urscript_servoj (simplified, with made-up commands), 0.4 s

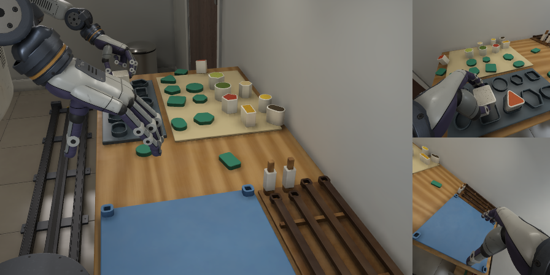R joints 54 116 -37 131 -81 61 -154, 371 -414 273, 0 0 -100, 100 0 0, 96, tips 15 -12 123, 21 106 124, 4 106 125, -13 107 122, -28 104 102. L joints 61 105 -87 129 95 -19 28, 390 334 85, 3 -54 -84, -100 -5 0, 43, tips 14 -17 124, 24 -76 125, 6 -76 125, -10 -42 56, -22 -42 51. Torso joints 617. Base. Camera 397 -931 582, 18 84 -51, 98 -21 -1
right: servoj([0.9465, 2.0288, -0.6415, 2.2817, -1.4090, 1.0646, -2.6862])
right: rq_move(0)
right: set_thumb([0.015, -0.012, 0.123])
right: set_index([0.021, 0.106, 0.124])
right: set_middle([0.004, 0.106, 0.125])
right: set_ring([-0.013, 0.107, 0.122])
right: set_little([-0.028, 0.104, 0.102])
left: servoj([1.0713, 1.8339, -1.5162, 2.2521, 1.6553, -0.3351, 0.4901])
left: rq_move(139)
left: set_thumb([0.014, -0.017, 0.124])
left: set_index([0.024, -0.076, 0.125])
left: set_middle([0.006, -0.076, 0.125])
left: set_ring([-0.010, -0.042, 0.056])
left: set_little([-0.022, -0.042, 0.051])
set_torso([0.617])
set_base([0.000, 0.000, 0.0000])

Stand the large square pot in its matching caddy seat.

left: servoj([1.0580, 1.8641, -1.5662, 2.2778, 1.7477, -0.2973, 0.3347])
left: rq_move(179)
left: set_thumb([0.019, -0.060, 0.109])
left: set_index([0.022, -0.054, 0.120])
left: set_middle([0.005, -0.055, 0.118])
left: set_ring([-0.011, -0.042, 0.057])
left: set_little([-0.021, -0.042, 0.051])
set_base([0.000, 0.000, -0.0005])
